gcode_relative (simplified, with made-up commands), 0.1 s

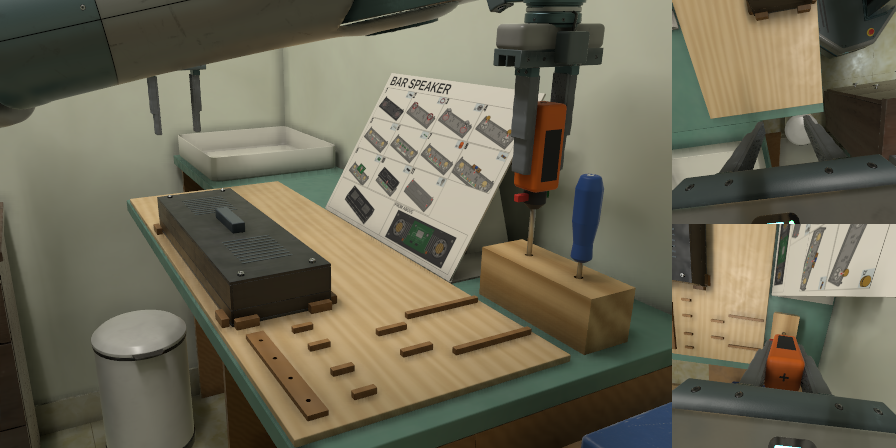R 747 -379 995, 0 1 -100, 99 -14 0, 42. L 575 411 952, 0 0 -100, -99 14 0, 70. Base. Camera 97 -878 1167, 54 78 -31, 82 -57 -1

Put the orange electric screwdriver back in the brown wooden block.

T1 G91 G1 X0.0 Y-0.1 Z-9.5 A0.0 B0.0 C0.0 S24.7
